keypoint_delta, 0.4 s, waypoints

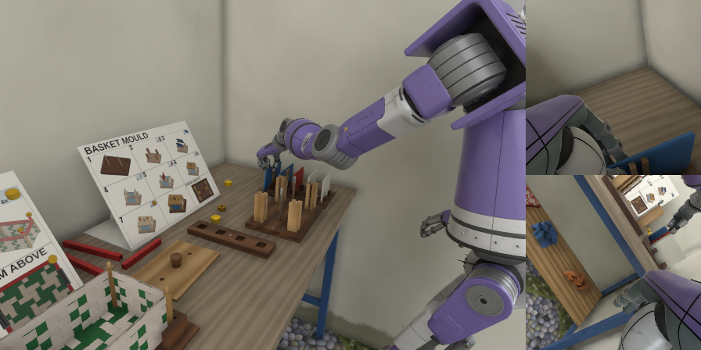R 603 534 876, -6 93 36, -96 -15 25, 96, tips 15 -12 123, 21 106 124, 4 106 125, -13 107 122. L 46 413 1149, 14 95 28, 90 0 -44, 2, tips 15 -37 124, 24 -53 125, 6 -54 125, -10 -40 63. Base. Camera 1303, 1 36 93, 100 -4 0

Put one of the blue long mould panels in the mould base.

Rt500500500i500500500r500500500 L500454493495501502503501498t501490497i498506498m500503498r500500496 B500500500
